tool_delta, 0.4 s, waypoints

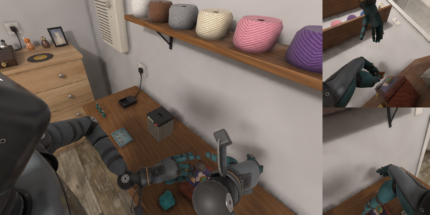R 204 393 250, 5 63 78, 100 1 -8, 96, tips 15 -12 123, 21 106 124, 4 106 125, -13 107 122, -28 104 102. L 109 562 274, 79 59 16, -58 81 -11, 0, tips 20 -49 122, 20 -66 128, 4 -62 125, -15 -127 112, -33 -115 94. Camera 687, 1 64 77, 100 -2 0

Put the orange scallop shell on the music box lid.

R500500500500500500500 L502499502500500500499t502491496i499511497m500500500l499499499
